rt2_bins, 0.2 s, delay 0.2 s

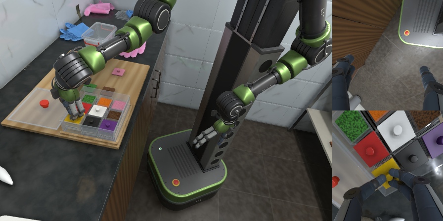R 631 48 950, 0 0 -100, -47 88 0, 3, tips 0 -11 144, 12 11 146, -12 8 146. L 121 223 788, 38 0 -93, -93 0 -38, 126, tips 0 75 145, 12 -74 147, -12 -74 147. Base. Camera 598 633 1537, -35 -61 -71, -91 39 12

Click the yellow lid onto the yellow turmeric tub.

0 128 129 124 128 128 130 255 128 128 128 128 128 128 128 128 128 128 128 128 128 128 128 0 128 128 128 128 128 128 128 128 128 128 128 128
